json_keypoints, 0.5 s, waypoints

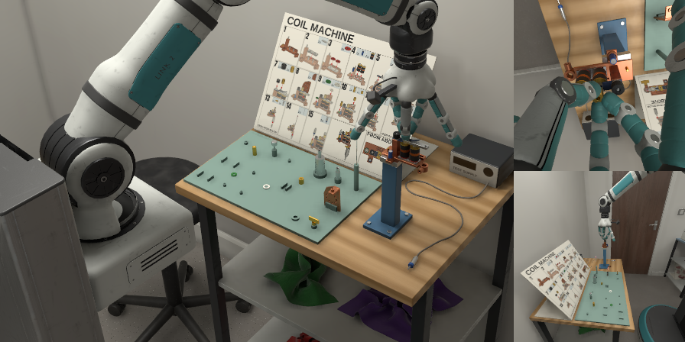R 673 -142 249, 0 1 -100, 84 54 1, 6, tips 0 -11 147, 96 -31 143, 6 8 147, -7 9 147, -97 -31 142. Base. Camera -444 -944 1162, 54 60 -59, 71 -70 -6
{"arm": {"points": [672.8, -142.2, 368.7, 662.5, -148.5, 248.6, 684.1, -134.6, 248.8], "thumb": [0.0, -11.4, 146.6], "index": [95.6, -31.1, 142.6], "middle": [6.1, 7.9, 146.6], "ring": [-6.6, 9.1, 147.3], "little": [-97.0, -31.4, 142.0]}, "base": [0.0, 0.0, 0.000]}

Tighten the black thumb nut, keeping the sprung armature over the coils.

{"arm": {"points": [672.3, -142.8, 367.9, 664.5, -147.7, 247.8, 681.3, -136.9, 248.0], "thumb": [0.0, 4.3, 136.6], "index": [95.5, -31.2, 142.6], "middle": [-1.7, -3.9, 137.8], "ring": [1.4, -6.9, 136.3], "little": [-100.0, -32.4, 139.8]}, "base": [0.1, 0.0, 0.000]}
